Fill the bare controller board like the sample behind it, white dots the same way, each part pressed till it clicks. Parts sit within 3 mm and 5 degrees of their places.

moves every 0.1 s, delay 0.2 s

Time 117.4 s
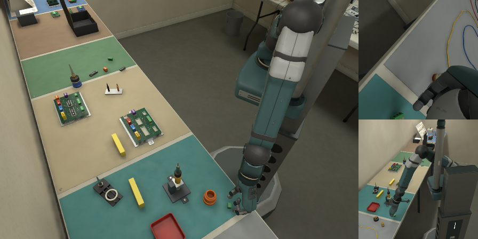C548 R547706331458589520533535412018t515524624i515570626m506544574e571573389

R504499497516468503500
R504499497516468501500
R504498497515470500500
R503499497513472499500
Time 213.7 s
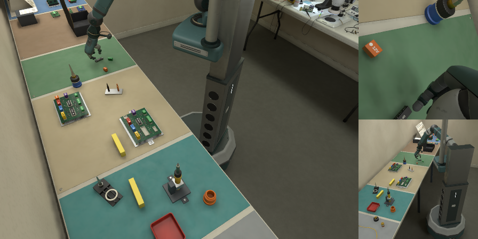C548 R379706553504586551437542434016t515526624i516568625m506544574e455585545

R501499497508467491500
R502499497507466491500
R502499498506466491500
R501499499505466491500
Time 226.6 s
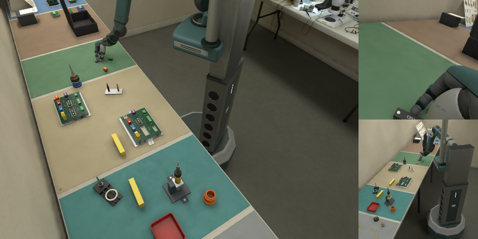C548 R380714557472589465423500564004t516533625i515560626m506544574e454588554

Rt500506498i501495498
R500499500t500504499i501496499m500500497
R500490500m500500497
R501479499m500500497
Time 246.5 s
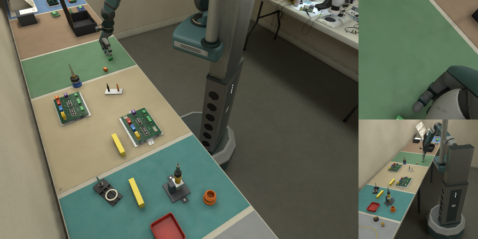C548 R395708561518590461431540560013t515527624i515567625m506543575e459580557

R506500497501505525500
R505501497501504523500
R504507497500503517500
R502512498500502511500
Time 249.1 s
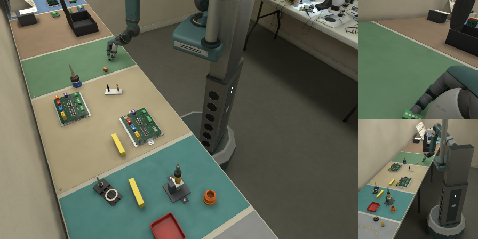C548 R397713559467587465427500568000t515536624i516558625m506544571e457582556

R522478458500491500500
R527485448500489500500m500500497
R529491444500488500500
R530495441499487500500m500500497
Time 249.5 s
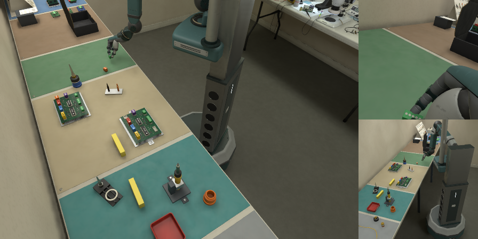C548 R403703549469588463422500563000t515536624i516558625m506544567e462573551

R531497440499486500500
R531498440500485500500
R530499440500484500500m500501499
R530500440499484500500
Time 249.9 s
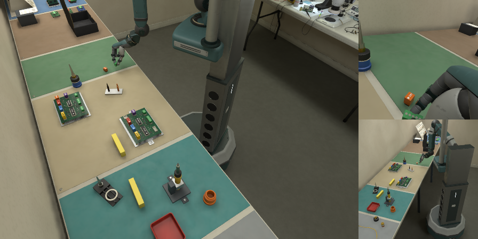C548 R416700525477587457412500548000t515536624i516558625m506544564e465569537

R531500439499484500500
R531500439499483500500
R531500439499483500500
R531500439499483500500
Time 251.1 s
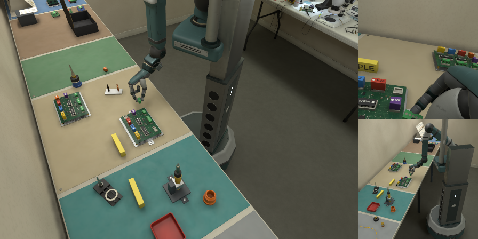C548 R455700451511587452402500478000t515536624i516558625m506545563e485569494

R529503446499488500500
R525506455499491499500
R518509468500494499500
R509512484500497500500t504521492
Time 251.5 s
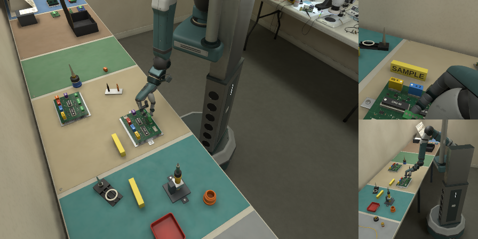C548 R468701428520587455409500459000t515536624i516558625m506545563e494572484

R503510495
R501505499
hold
hold
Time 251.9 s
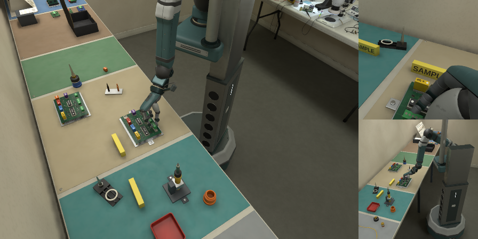C548 R472706419523587456411500454000t516536624i516558625m506545563e496577479

R501500500501499501500
R502501500502498501500
R501503500501498501500
R500505500
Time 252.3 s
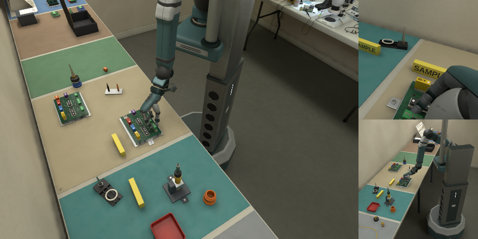C548 R473706419523587457412500453000t516536624i516558625m506545563e496577479

R500505501
R500505501
R500505501
R500504500
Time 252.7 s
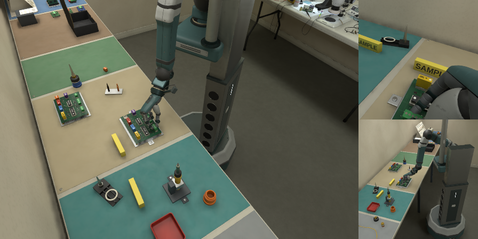C548 R473708419523588458412500452000t516536624i516558625m506545563e496578478

hold
hold
R500507500t504531485i506472486
R500513500t505540477i508463478
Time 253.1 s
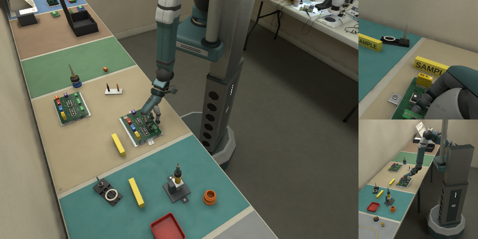C548 R473709419522588458412499452000t516536624i516558625m506545563e496579478

R500516500t505541476i508463477
R500519500i508462477
R500519499502500499500
R499516499
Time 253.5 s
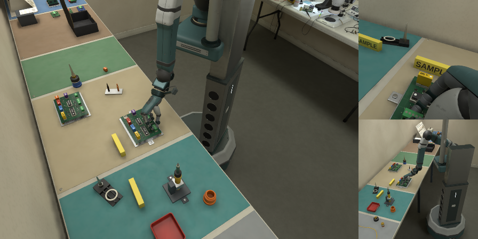C548 R473710419522587457412498452000t517537624i517557624m506545563e495581477

R499506499
R499498499
R499497499
hold
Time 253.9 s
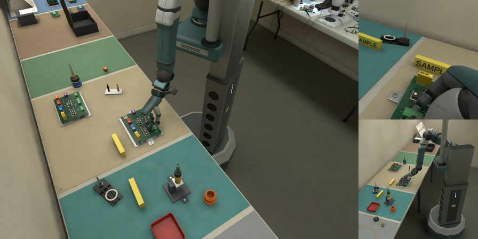C548 R473710419522588458412499452000t517537624i516558625m506545563e495581477

hold
hold
Rt502522491i503479491
Rt500501500i500500501
Rt499498500i497502500
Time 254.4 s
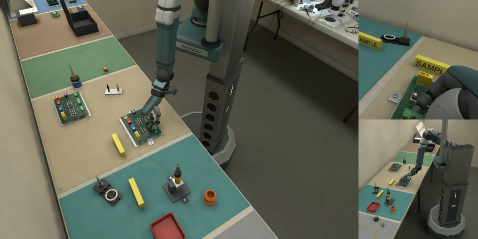C548 R473710419523588458412500452000t516537624i516557625m506545563e496580477

Rt498497499i493504499
R501499499t499491499i497509499m500499503
Rt499491500i498510500
Rt499494500i498506500m500499507
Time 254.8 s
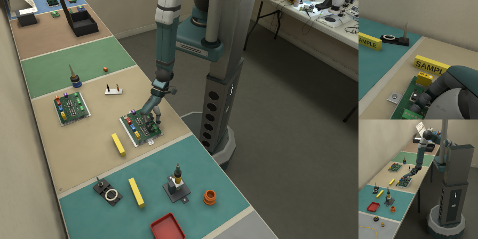C548 R473709419523588458412500452004t516533624i517560625m506545563e495580478

Rm500499507
R500495501m500500506
R500485501m500500504
R500470501
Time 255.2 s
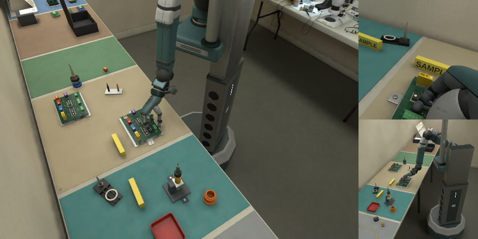C548 R473709419523588458412500452016t515525624i515568625m506543570e496579478

R500456502500501499500
R495448508500504497500
R488448519501509494500
R481457530501515490500
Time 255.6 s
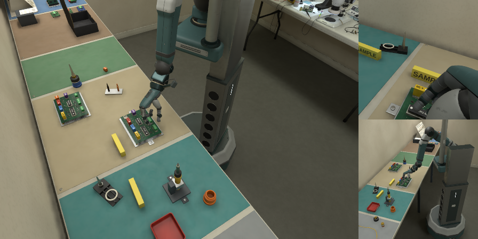C548 R473697420523588458412500453016t515525624i515568625m507543573e499569483

R476470538501521487500
R473482543501524486500
R471489545501525486500
R471493546501526486500
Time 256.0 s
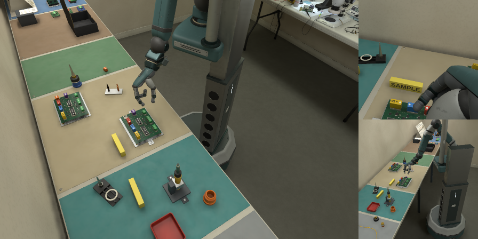C548 R467680429525586454406510468016t515525624i515568625m507543573e502554499

R470496547500527486500
R470499547500527487500
R470501546500527487500
R471501546499528488500
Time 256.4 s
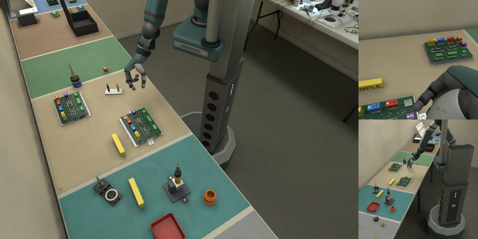C548 R454675449523580444406533509016t515525624i515568625m507543573e501548510

R471501547499528488500
R472501547499528488500
R471501547499529489500
R471501547499529489500
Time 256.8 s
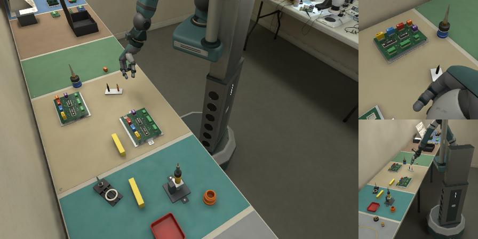C548 R442674468513576436424549543016t515525624i515568625m507543573e498547518

R472501547499528489500
R472502547499528490500
R472502546499529490500
R472504546499529490500
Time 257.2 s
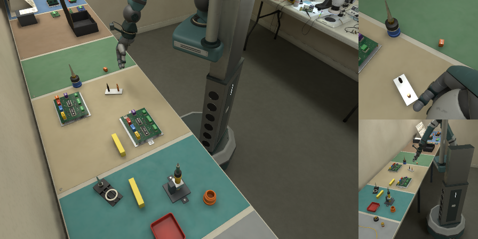C548 R431674486497574432457560568016t515525624i515568625m507543574e494547525

R472507546499529490500
R472510545499528491500
R473515544499528491500
R474522543500527491500
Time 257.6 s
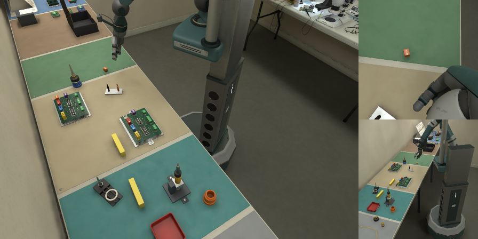C548 R419676505479574436498565576016t515525624i515568625m507543574e487550530

R475530540500525492500
R479538534500521493500
R484545526500516495500
R490543517500510497500
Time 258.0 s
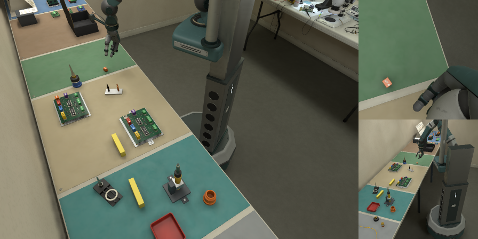C548 R407685523466578447536563569016t515525624i515568625m507543574e474559536

R495533508500505499500
R499520502500502500500
R500508500
hold
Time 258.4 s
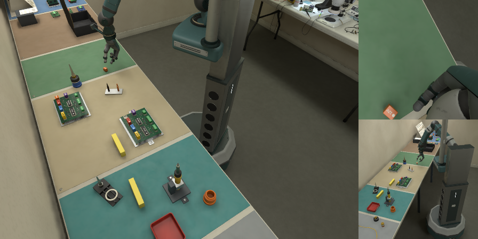C548 R402703532462580453550560562016t515525624i515568625m507543574e462572539

hold
R501500500
Rt505481501i506490501m499497490
Rt504480500i505479493
Rt503484500i504479493
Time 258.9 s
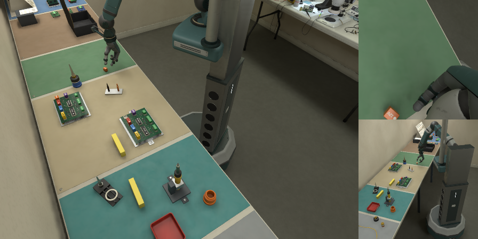C548 R402705532462580453551560562016t515525624i515568625m507543573e461573539

Ri501483492
Ri500488492
Ri499492493
Ri500495494
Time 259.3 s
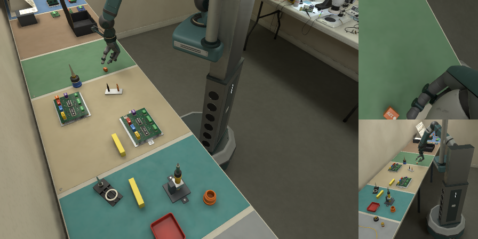C548 R402705532462580453551560562021t519506624i521544618m506540564e461573539

hold
Ri500499498
hold
hold
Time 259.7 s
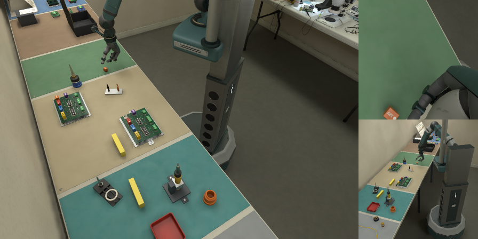C548 R402705532462580453551560562018t519505624i520537610m506540564e461573539

R497506502
R494513504
R492520505
R492524505500499500500
R495521504
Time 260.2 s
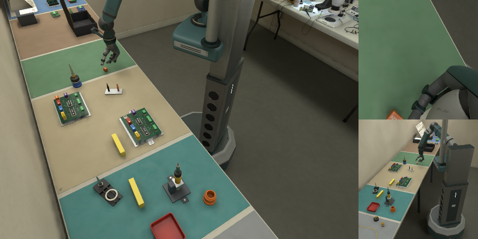C548 R400708533462580453551560562018t519505624i520537609m506540564e460576539

R499514502t501500500
R501506500
R501502500
hold
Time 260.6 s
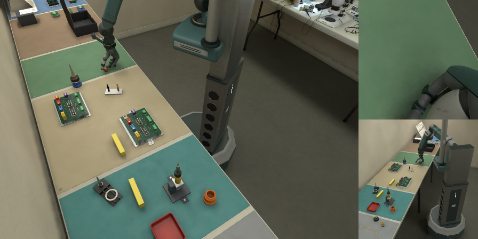C548 R399716534463580453550560562018t519505624i520537609m506540564e456583540

hold
Rt498507500
Rt497506500
Rt497506500
Rt499505500
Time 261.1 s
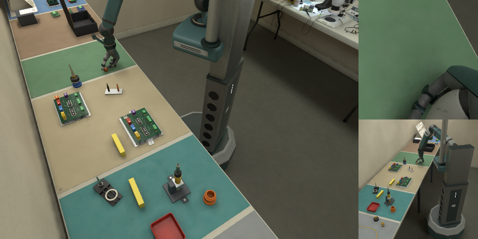C548 R399716534462580453550560562015t519508624i520537609m506540564e455583540

Rt500505500
R500500500t501504500i500499500
Rt502504500
hold
hold
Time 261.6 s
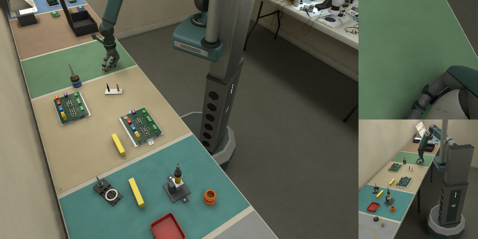C548 R399716534462580453550560562013t517511624i520537610m506540564e455583540

Ri500498499
hold
hold
R499500501500497500500
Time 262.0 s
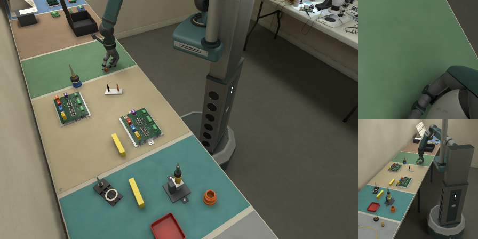C548 R399716534462580453550560562013t518511625i520537610m506540564e455583540

R498500501500492500500
R497501502500486500500
R496501503500481500500
R495501504500476500500
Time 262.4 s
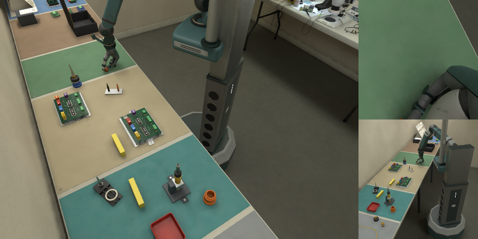C548 R398716534465580451547560565013t518511625i520536610m506540564e455583540

R494501503500472500500
R494500503500471500500
R494500502500471500500
R493500501500470500500
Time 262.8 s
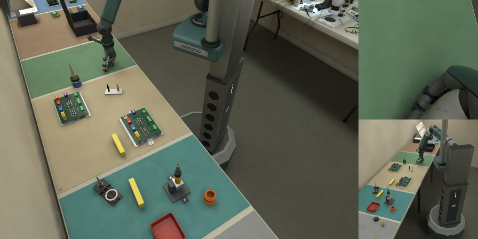C548 R397716535483580442522560577013t519510625i520536610m506540564e454585542

R493500500500470500500
R493501500500471500500
R493501499500471501500
R493500498500470501500
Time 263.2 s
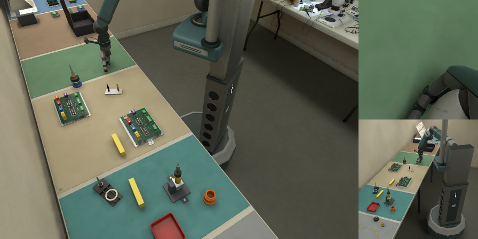C548 R395716536510580441487560579013t518510625i520536610m506540564e453588544

R494500497500470500500
R494500497500471500500
R494500496500471500500
R494500495500471500500
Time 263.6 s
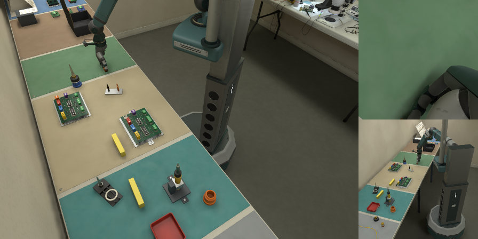C548 R393716535534580451454560566013t518510625i520536610m506540564e452592544

R495501495500471500500
R497501495500474500500
R497500496500478500500
R498500497500484500500
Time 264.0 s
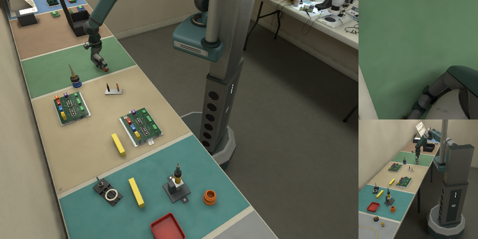C548 R392716534552580470431560540013t518510625i520536610m506540564e450596542

R499500498500490501500
R500500499500495501500
hold
hold
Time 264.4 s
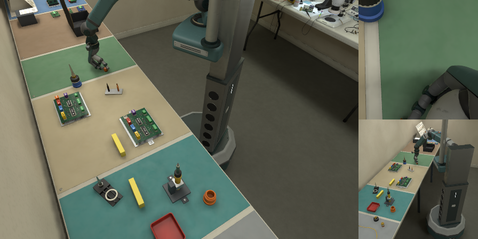C548 R391716533558580484423560522013t519510625i520536610m506540564e450598541

Rt502494500i500501500
hold
Ri500502500
Rt501496500i500501500
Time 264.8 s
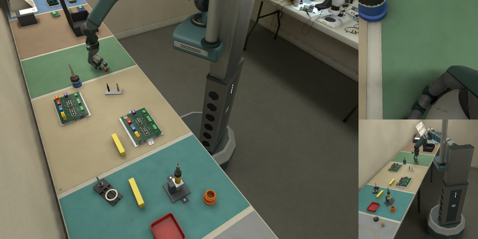C548 R391716533558580484423560521014t519509625i520536610m506540564e450598541

R500500500t499497500i500499500
Ri500499500
hold
Rt499501500
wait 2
R500493500t496513500i495531516m501504511
R500486500t496514500
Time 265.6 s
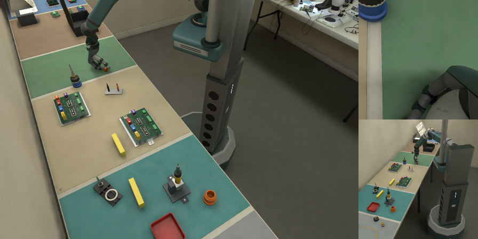C548 R391717533558580484423560521020t519503625i520537610m506540564e450598541

R500479500t497514500m500503508
R499477500t499504500i498508502
R500483500500500501500t501512498i501492497m500500499
R502491500500500503500t502522495i503480493m500500497
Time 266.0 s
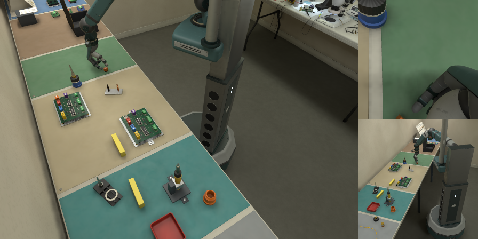C548 R391710533557580484422560521023t515517625i515566626m506543574e451594541

R503496500500501508500t500505500i500501500m500500501
R504498499499502514500t500507499i500499500m500500499
R507498499499503519500t499494502i498514504m500500502
R509499498499503522500
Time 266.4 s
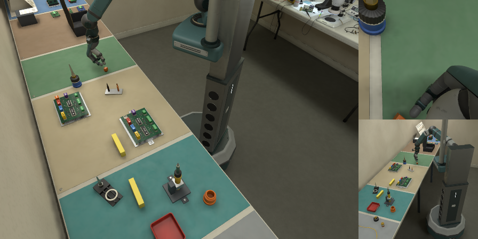C548 R391707533550585484418553521006t516530623i517558623m506543573e453587541

R509499498498503524500
R508499498498503524500
R508499499498503522500
R507501499498502519500
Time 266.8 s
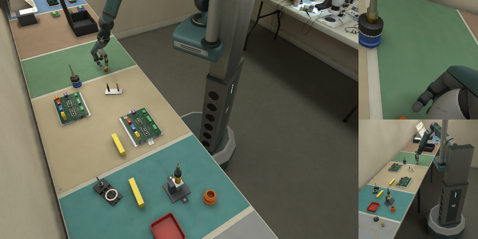C548 R393706532519596480406524524014t515526624i515567626m506543574e459577540

R504507499498502513500
R502513499499501508500
R501513499
R500510500
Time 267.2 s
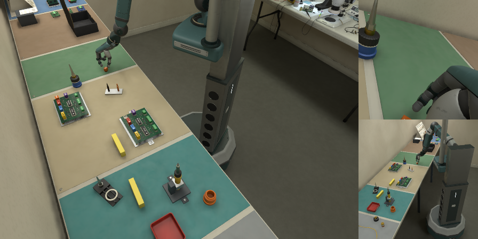C548 R395708531495597477404502527015t515526624i515568626m506543574e460575540

R500506500
hold
hold
hold
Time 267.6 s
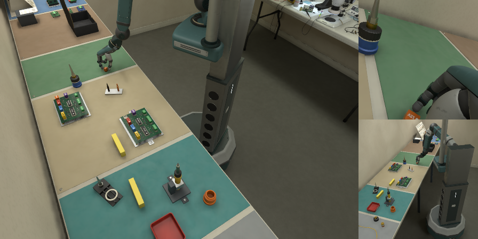C548 R395712531494597477404500527015t515526624i515568626m506543574e458579540

Rt500505500i500494500
hold
Rt500505500i500494500
Rt500504500i501493500
Rt500503500i501494500
Rt500499500i500496499
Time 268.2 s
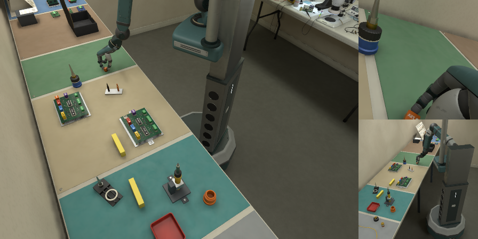C548 R395712531494597477404500527008t515530624i515562626m506543574e458579540

Rt500507498i501492497m500500499
Rt501516495i502485494m500500497
Rt502522492i503481492
Rm500500497
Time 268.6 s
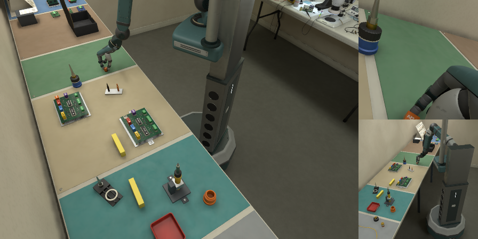C548 R395712531494597477404500527005t515530624i516558626m506543574e458579540

R500494500t503521493i504481492m500500497
R500485500m500500497
R502472496m500500497
R506459489500498500500
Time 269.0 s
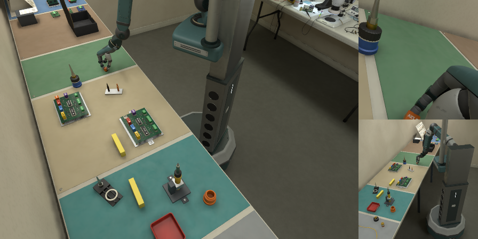C548 R395711531494597477404500527003t515532624i516557625m506544570e458578540

R512457475500495500500i498480491m500500497
R519466459500491500500
R523478447500488500500t506519493m500500497
R525487441500487500500
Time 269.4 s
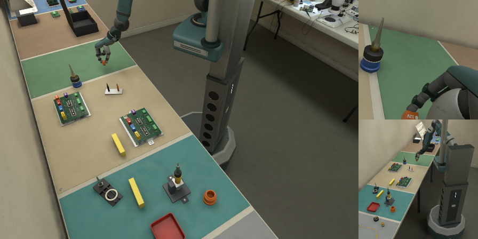C548 R398696526494597477403500523002t513534624i521557626m506544567e467566538

R526493439499486500500t507520493m500501498
R527498438499486499500
R527500437499486499500
R527500437499486500500
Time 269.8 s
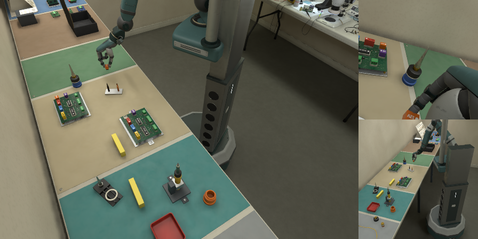C548 R406689506497597476400499507003t515533624i518558626m506544564e475560528

R528500437499485500500
R528501437500485500500
R528502437500486499500
R528502437499487499500
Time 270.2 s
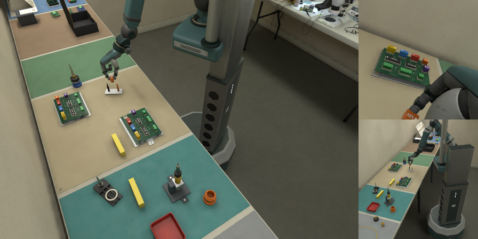C548 R419689478503597476401499484004t518533624i518558626m506545563e479560516

R528506438499487500500
R527511440499487500500
R523519450499490500500
R516528466499493500500
